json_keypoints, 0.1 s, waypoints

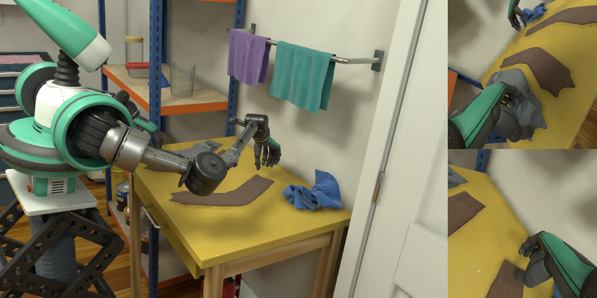R 675 -169 918, 0 0 -100, 95 31 0, 32, tips 15 24 124, 21 70 125, 4 72 125, -12 73 122, -28 75 110. L 402 209 890, 1 0 -100, -85 53 -1, 55, tips 15 -12 124, 21 -82 125, 4 -82 126, -12 -82 122, -28 -84 109. Base. Camera -272 -1127 1515, 58 72 -38, 80 -60 7
{"right": {"points": [674.7, -168.5, 1037.7, 650.2, -176.6, 917.7, 699.3, -160.5, 917.7], "thumb": [15.4, 24.1, 124.0], "index": [21.1, 70.0, 125.3], "middle": [4.3, 71.6, 124.9], "ring": [-12.4, 73.1, 122.0], "little": [-27.8, 75.3, 109.5]}, "left": {"points": [401.2, 208.4, 1010.3, 370.3, 228.7, 890.1, 434.2, 188.6, 890.5], "thumb": [15.2, -11.8, 124.4], "index": [21.2, -82.2, 125.3], "middle": [4.4, -82.1, 125.6], "ring": [-12.5, -82.5, 121.8], "little": [-27.7, -84.4, 109.0]}, "base": [0.0, 0.0, 0.000]}

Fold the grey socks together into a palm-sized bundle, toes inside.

{"right": {"points": [666.5, -183.8, 1036.3, 640.2, -192.5, 916.4, 692.1, -175.1, 916.2], "thumb": [15.2, 21.7, 124.3], "index": [21.2, 72.3, 125.4], "middle": [4.3, 71.9, 125.1], "ring": [-12.5, 72.9, 122.0], "little": [-27.8, 75.1, 109.5]}, "left": {"points": [401.3, 208.3, 1003.9, 370.4, 229.0, 883.7, 434.5, 188.3, 884.2], "thumb": [15.3, -12.3, 124.4], "index": [21.2, -82.6, 125.2], "middle": [4.4, -82.0, 125.6], "ring": [-12.5, -82.0, 121.8], "little": [-27.6, -83.6, 109.2]}}
